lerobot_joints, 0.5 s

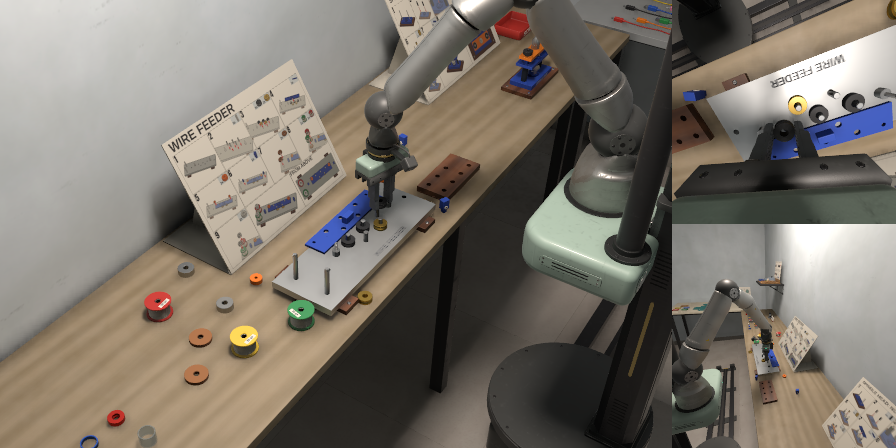R joints -29 30 7 112 -6 38 55, 429 268 74, -1 0 -100, 26 97 -1, 29. Torso joints 501. Base. Camera -333 1532 1201, 44 -64 -63, -82 -57 0
{"j1.pos": -28.5, "j2.pos": 30.5, "j3.pos": 7.5, "j4.pos": 112.2, "j5.pos": -6.2, "j6.pos": 38.1, "j7.pos": 54.8, "grip.pos": 26, "t1.pos": 500.7, "forward.pos": 0.0, "left.pos": 0.0, "turn_left.pos": 0.0}

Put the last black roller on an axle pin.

{"j1.pos": -28.5, "j2.pos": 31.3, "j3.pos": 7.3, "j4.pos": 111.3, "j5.pos": -6.4, "j6.pos": 37.8, "j7.pos": 54.6, "grip.pos": 0, "t1.pos": 500.7, "forward.pos": 0.1, "left.pos": 0.0, "turn_left.pos": 0.0}
